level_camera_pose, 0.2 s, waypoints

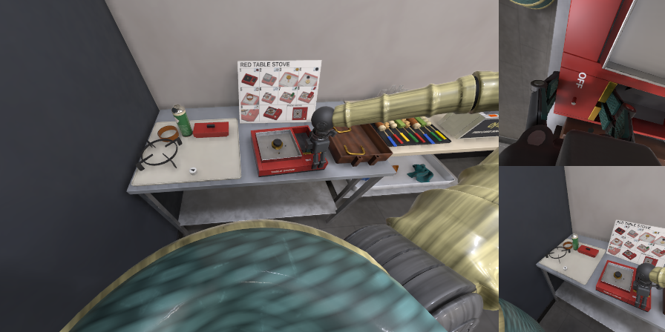R 303 602 500, 15 99 1, -13 1 99, 77. Head -17 53. Camera 654, 0 80 61, 100 0 0
R576650375515599501487501599077 E500500

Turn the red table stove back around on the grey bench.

R576651375513599502486500599092
